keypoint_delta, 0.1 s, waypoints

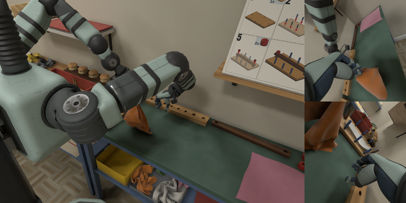R 61 629 826, 0 100 1, -83 -1 55, 30, tips 13 18 104, 17 61 105, 3 61 105, -11 61 103. L -50 498 699, 0 100 -1, -99 0 -12, 0, tips 13 -33 105, 19 -41 105, 4 -40 106, -11 -39 102. Base. Camera 694, 1 58 81, 100 -2 0

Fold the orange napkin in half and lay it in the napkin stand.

R500500499504500499496500503t500500499i500500500m500501500r500500500 L482531473501500501501500498t502473486i497514493m500509495r500499500 B500500499
